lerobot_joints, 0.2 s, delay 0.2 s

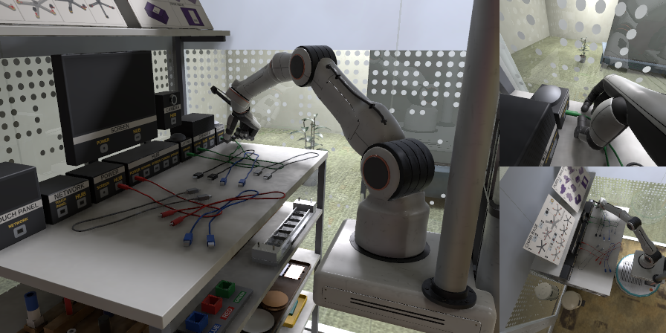R joints 36 50 61 -49 39 87, 740 -562 12, 46 -6 -88, -14 -99 0, 0, tips 25 51 155, 25 83 157, 9 62 100, -14 57 92, -31 56 83. Torso joints 442. Base. Camera 3 883 415, 39 -87 -30, -91 -41 -1
{"j1.pos": 36.3, "j2.pos": 50.3, "j3.pos": 61.1, "j4.pos": -49.0, "j5.pos": 39.3, "j6.pos": 87.1, "grip.pos": 0, "thumb_x.pos": 24.5, "thumb_y.pos": 51.4, "thumb_z.pos": 154.7, "index_x.pos": 25.4, "index_y.pos": 82.6, "index_z.pos": 157.1, "middle_x.pos": 9.1, "middle_y.pos": 61.8, "middle_z.pos": 99.7, "ring_x.pos": -13.9, "ring_y.pos": 57.2, "ring_z.pos": 92.5, "little_x.pos": -30.6, "little_y.pos": 55.5, "little_z.pos": 83.3, "t1.pos": 442.0, "forward.pos": 0.0, "left.pos": 0.0, "turn_left.pos": 0.0}

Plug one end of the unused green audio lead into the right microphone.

{"j1.pos": 36.5, "j2.pos": 46.5, "j3.pos": 67.1, "j4.pos": -57.9, "j5.pos": 45.6, "j6.pos": 98.6, "grip.pos": 0, "thumb_x.pos": 25.5, "thumb_y.pos": 50.6, "thumb_z.pos": 154.2, "index_x.pos": 25.8, "index_y.pos": 82.2, "index_z.pos": 156.5, "middle_x.pos": 9.0, "middle_y.pos": 61.6, "middle_z.pos": 104.5, "ring_x.pos": -13.9, "ring_y.pos": 56.9, "ring_z.pos": 93.5, "little_x.pos": -30.3, "little_y.pos": 55.9, "little_z.pos": 84.6, "t1.pos": 442.0, "forward.pos": -0.1, "left.pos": 0.0, "turn_left.pos": 0.0}
